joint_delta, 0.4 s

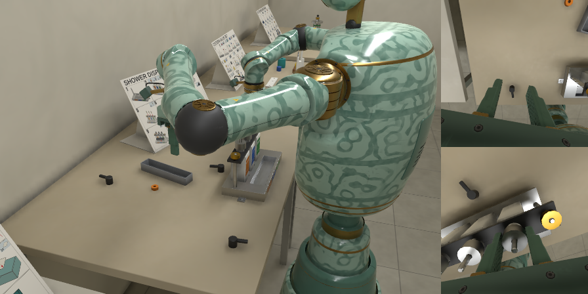R joints 91 33 -99 118 -128 98 53, 378 -107 160, 0 0 -100, 6 -100 0, 35. L joints 99 78 -85 128 136 -118 -89, 350 338 270, 0 0 -100, 1 -100 0, 39. Torso joints 377. Base. Camera -217 1070 730, 47 -76 -45, -85 -52 0

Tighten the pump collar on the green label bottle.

R427508580503425582963490
